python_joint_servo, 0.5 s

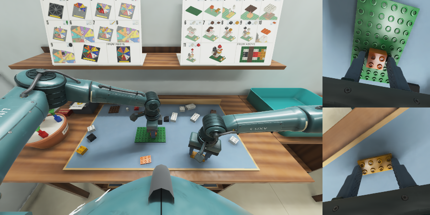R joints 87 48 -112 126 -106 72 -79, 334 -168 27, 0 0 -100, 34 94 0, 57. L joints 93 17 -114 92 92 -67 -15, 450 41 36, 1 1 -100, 100 0 1, 41. Torso joints 336. Base. Head 0 42. Camera 113 0 511, 74 0 -67, 0 -100 0
right.servo_j([1.526, 0.832, -1.957, 2.202, -1.856, 1.255, -1.370])
right.gripper.move(0.057)
left.servo_j([1.624, 0.289, -1.984, 1.601, 1.600, -1.177, -0.270])
left.gripper.move(0.041)
torso.move(0.336)
base.move(0.000, 0.000, 0.000)
head.move(0.000, 0.732)

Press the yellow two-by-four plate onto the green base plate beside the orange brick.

right.servo_j([1.546, 0.666, -1.891, 2.116, -1.778, 1.297, -1.118])
right.gripper.move(0.047)
left.servo_j([1.697, 0.308, -1.983, 1.546, 1.665, -1.261, -0.504])
left.gripper.move(0.026)
head.move(0.002, 0.732)
